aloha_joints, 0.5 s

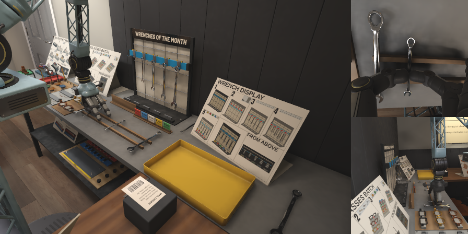R joints -6 48 14 130 105 -16 6, 490 122 866, -1 -10 -99, -10 -99 10, 0, tips 0 -13 157, 30 114 166, 0 9 159, -30 113 166. Torso joints 653. Camera -171 -827 1437, 75 46 -48, 53 -84 3
[-0.111, 0.843, 0.242, 2.276, 1.840, -0.286, 0.102, 0.00, 0.000, -0.013, 0.157, 0.030, 0.114, 0.166, 0.000, 0.009, 0.159, -0.030, 0.113, 0.166, 0.653]

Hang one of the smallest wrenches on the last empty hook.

[-0.089, 0.708, 0.272, 2.327, 1.888, -0.307, 0.055, 0.00, 0.000, -0.009, 0.155, 0.030, 0.101, 0.174, 0.000, 0.002, 0.156, -0.030, 0.099, 0.175, 0.653]
